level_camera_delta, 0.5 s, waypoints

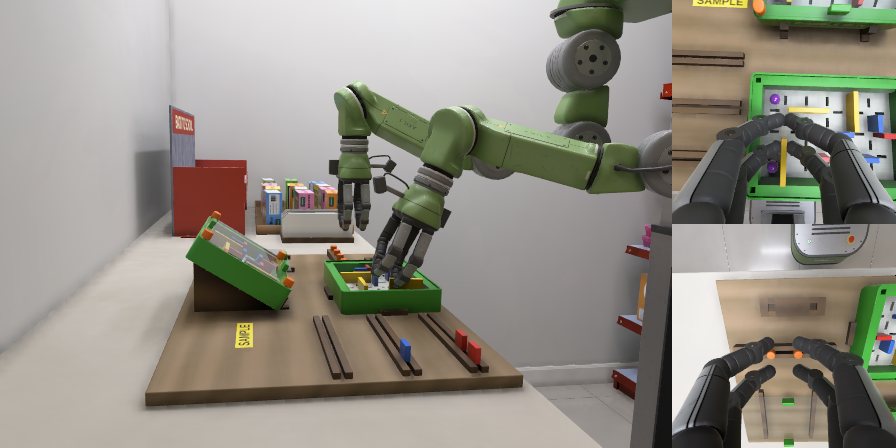R 39 170 1171, 0 100 0, 15 0 -99, 20, tips 18 -18 147, 18 18 147, -18 18 147, -18 -18 146. L 88 207 869, -42 91 -7, -16 0 99, 0, tips 18 7 146, 18 -6 146, -18 -9 147, -18 10 146. Base. Camera 277, 0 15 99, 100 -2 0

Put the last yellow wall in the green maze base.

R500500500500499500500t500500500i500499500m500500500r500500500 L500509500t500498500i500503499m500505498r500495498 B499500500
